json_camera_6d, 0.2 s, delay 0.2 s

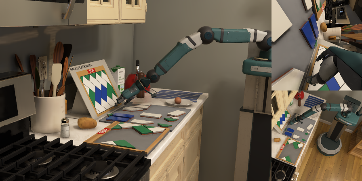R -82 75 2051, -51 61 60, -69 12 -71, 41, tips 15 9 124, 15 85 125, 6 44 74. Base. Camera 540, 3 -98 -20
{"arm": {"position": [-0.082, 0.075, 2.051], "rotation": [0.510, 0.780, -0.363, -0.694, 0.123, -0.710], "gripper": 0.041, "thumb": [0.015, 0.009, 0.124], "index": [0.015, 0.085, 0.125], "middle": [0.006, 0.044, 0.074]}, "base": [0.000, 0.000, 0.000]}

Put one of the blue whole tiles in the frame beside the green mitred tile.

{"arm": {"position": [-0.083, 0.076, 2.049], "rotation": [0.510, 0.781, -0.362, -0.695, 0.126, -0.708], "gripper": 0.041, "thumb": [0.015, 0.008, 0.124], "index": [0.015, 0.085, 0.125], "middle": [0.007, 0.044, 0.073]}, "base": [0.001, 0.000, 0.121]}
